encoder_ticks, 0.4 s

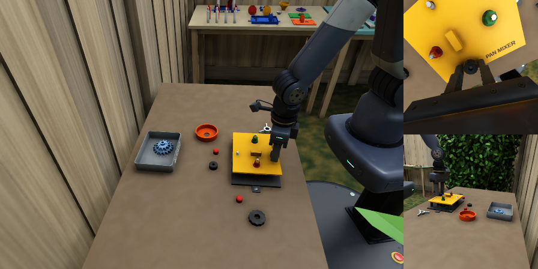R joints -3 33 116 0 31 -150, 378 17 60, 0 0 -100, -45 -89 0, 34. Torso joints 449. Base. Camera 671 557 617, -10 -76 -64, -99 14 -2
2013,2418,3372,2045,2404,344,34,449,0,0,2048

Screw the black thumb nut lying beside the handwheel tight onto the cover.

2012,2418,3370,2045,2406,351,2,449,0,0,2048
